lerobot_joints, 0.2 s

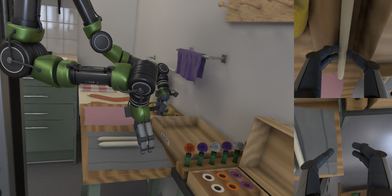R joints 22 -15 110 36 -101 65, 377 -271 105, 17 -7 -98, 8 -99 9, 45, tips 0 -31 146, 12 31 146, -12 31 146. L joints 4 21 53 49 -80 77, 579 153 37, 2 -14 -99, 4 -99 14, 17, tips 0 17 144, 12 -17 146, -12 -17 145. Torso joints 754. Camera 199 -919 455, 25 93 -28, 97 -23 10
{"right_j1.pos": 21.7, "right_j2.pos": -15.4, "right_j3.pos": 109.6, "right_j4.pos": 35.7, "right_j5.pos": -101.2, "right_j6.pos": 64.8, "right_grip.pos": 35, "right_thumb_x.pos": 0.0, "right_thumb_y.pos": -31.3, "right_thumb_z.pos": 145.7, "right_index_x.pos": 11.5, "right_index_y.pos": 30.5, "right_index_z.pos": 146.2, "right_middle_x.pos": -11.5, "right_middle_y.pos": 30.5, "right_middle_z.pos": 146.2, "left_j1.pos": 3.9, "left_j2.pos": 21.4, "left_j3.pos": 52.7, "left_j4.pos": 49.1, "left_j5.pos": -79.8, "left_j6.pos": 76.5, "left_grip.pos": 14, "left_thumb_x.pos": 0.0, "left_thumb_y.pos": 16.9, "left_thumb_z.pos": 144.2, "left_index_x.pos": 11.5, "left_index_y.pos": -17.2, "left_index_z.pos": 145.6, "left_middle_x.pos": -11.5, "left_middle_y.pos": -17.3, "left_middle_z.pos": 145.1, "t1.pos": 753.8}

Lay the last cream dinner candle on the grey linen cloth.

{"right_j1.pos": 21.7, "right_j2.pos": -15.4, "right_j3.pos": 109.6, "right_j4.pos": 35.7, "right_j5.pos": -101.2, "right_j6.pos": 64.8, "right_grip.pos": 35, "right_thumb_x.pos": 0.0, "right_thumb_y.pos": -31.6, "right_thumb_z.pos": 145.7, "right_index_x.pos": 11.5, "right_index_y.pos": 30.7, "right_index_z.pos": 146.2, "right_middle_x.pos": -11.5, "right_middle_y.pos": 30.7, "right_middle_z.pos": 146.2, "left_j1.pos": 4.5, "left_j2.pos": 12.8, "left_j3.pos": 65.4, "left_j4.pos": 48.5, "left_j5.pos": -83.1, "left_j6.pos": 79.3, "left_grip.pos": 2, "left_thumb_x.pos": 0.0, "left_thumb_y.pos": 12.0, "left_thumb_z.pos": 142.7, "left_index_x.pos": 11.5, "left_index_y.pos": -12.6, "left_index_z.pos": 144.3, "left_middle_x.pos": -11.5, "left_middle_y.pos": -13.7, "left_middle_z.pos": 144.1, "t1.pos": 753.9}
